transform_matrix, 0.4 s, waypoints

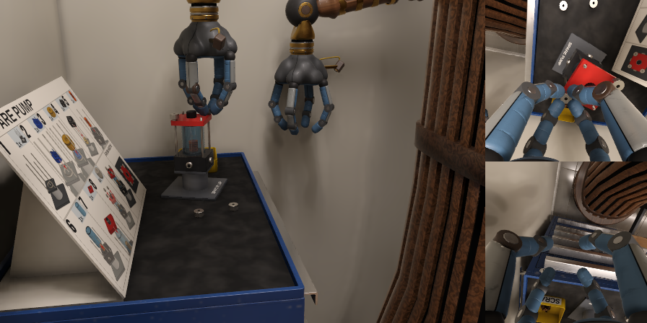R 200 -330 104, 0 0 -100, 54 84 0, 62, tips 0 -40 179, 41 0 179, -1 41 178, -40 0 179. L 443 -198 187, 0 0 -100, 55 83 0, 13, tips 0 16 179, 16 0 179, 0 -17 178, -16 0 178. Base. Camera 490 804 382, -11 -94 -31, -99 13 -2
right matrix: -0.842 0.539 0.000 0.200 0.539 0.842 0.001 -0.330 0.000 0.001 -1.000 0.104; gripper: 0.062; thumb: 0.000 -0.040 0.179; index: 0.041 0.000 0.179; middle: -0.001 0.041 0.178; ring: -0.040 0.000 0.179
left matrix: -0.833 0.553 0.004 0.443 0.553 0.833 0.000 -0.198 -0.003 0.002 -1.000 0.187; gripper: 0.013; thumb: 0.000 0.016 0.179; index: 0.016 0.000 0.179; middle: 0.000 -0.017 0.178; ring: -0.016 0.000 0.178
base: 0.000 0.000 0.000

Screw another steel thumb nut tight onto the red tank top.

right matrix: -0.842 0.539 0.001 0.200 0.539 0.842 -0.001 -0.329 -0.001 0.000 -1.000 0.104; thumb: 0.000 -0.041 0.179
left matrix: -0.151 0.989 0.003 0.443 0.989 0.151 0.000 -0.198 -0.001 0.003 -1.000 0.188; gripper: 0.000; thumb: 0.000 0.006 0.174; index: 0.003 0.001 0.171; middle: 0.000 -0.002 0.171; ring: -0.003 0.000 0.170
base: 0.000 -0.001 0.000
